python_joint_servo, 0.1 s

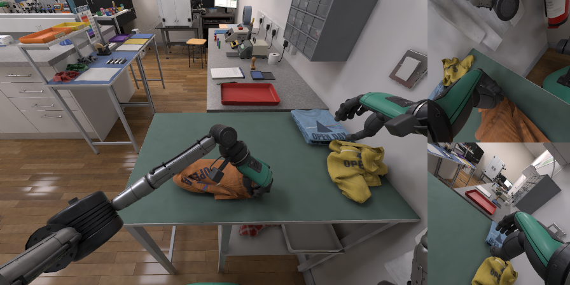R joints 11 18 27 135 37 -92 -8, 442 -335 1118, 37 3 -93, 92 10 37, 40, tips 14 19 124, 21 74 125, 4 74 125, -12 75 121, -28 77 110. L joints 45 9 -57 88 71 -80 -52, 365 -121 919, -1 -3 -100, 36 93 -4, 0, tips 14 -43 124, 21 -49 125, 4 -51 125, -13 -47 122, -27 -49 110. Torso joints 335. Base. Head 0 42. Camera 103 0 1395, 71 0 -70, 0 -100 0
right.servo_j([0.199, 0.320, 0.470, 2.363, 0.643, -1.603, -0.140])
right.gripper.move(0.040)
right.move_thumb(0.014, 0.019, 0.124)
right.move_index(0.021, 0.074, 0.125)
right.move_middle(0.004, 0.074, 0.125)
right.move_ring(-0.012, 0.075, 0.121)
right.move_little(-0.028, 0.077, 0.110)
left.servo_j([0.779, 0.154, -0.990, 1.537, 1.236, -1.395, -0.910])
left.gripper.move(0.000)
left.move_thumb(0.014, -0.043, 0.124)
left.move_index(0.021, -0.049, 0.125)
left.move_middle(0.004, -0.051, 0.125)
left.move_ring(-0.013, -0.047, 0.122)
left.move_little(-0.027, -0.049, 0.110)
torso.move(0.335)
base.move(0.000, 0.000, 0.000)
head.move(-0.001, 0.732)

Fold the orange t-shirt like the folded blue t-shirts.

right.move_thumb(0.015, 0.019, 0.124)
right.move_middle(0.004, 0.075, 0.125)
left.servo_j([0.785, 0.174, -0.963, 1.589, 1.227, -1.398, -0.834])
left.move_thumb(0.019, -0.073, 0.108)
left.move_index(0.019, -0.033, 0.117)
left.move_middle(0.005, -0.041, 0.120)
head.move(-0.001, 0.734)
